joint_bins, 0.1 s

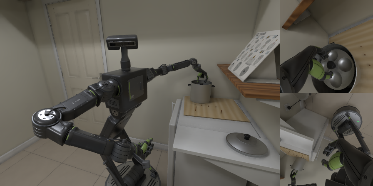R joints 58 85 -84 115 -40 54 -86, 330 -206 975, 4 100 6, -12 6 -99, 17, tips 15 31 124, 23 63 125, 6 63 125, -10 40 66, -21 39 60. L joints 126 97 -107 68 73 -70 8, 349 750 1065, -3 0 -100, -78 -62 2, 52, tips 15 -13 124, 23 -80 125, 7 -80 125, -10 -41 64, -22 -40 58. Torso joints 448. Base. Camera 636 -701 1450, -55 76 -34, 82 57 -4

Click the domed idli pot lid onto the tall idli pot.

128 128 128 128 128 128 128 44 128 128 128 128 128 128 128 128 128 128 128 128 128 128 128 129 126 134 131 125 120 131 138 128 128 128 128 128 128 128 128 128 128 128 128 128 128 128 128 128 128 128
